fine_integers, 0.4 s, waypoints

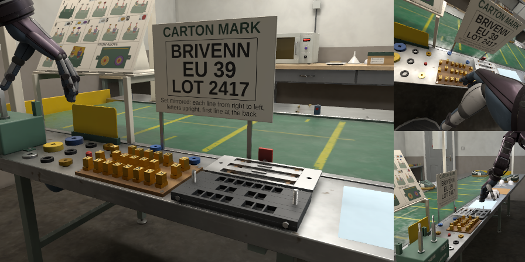R 348 45 185, -21 19 -96, 96 -13 -24, 81, tips 13 -10 103, 18 89 104, 3 90 105, -11 90 102, -24 88 86. Base. Camera 220 -540 242, 61 75 -24, 78 -63 -1
34832,4518,18480,-21693,-18518,507,8060,1254,-1039,10328,1774,8906,10425,332,8968,10526,-1053,8999,10215,-2365,8790,8573,0,0,0

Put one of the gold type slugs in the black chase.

37879,2804,19239,-22197,-22060,-12,8060,1252,-1034,10330,1776,8898,10428,330,8961,10529,-1056,8989,10218,-2366,8784,8576,1,0,0
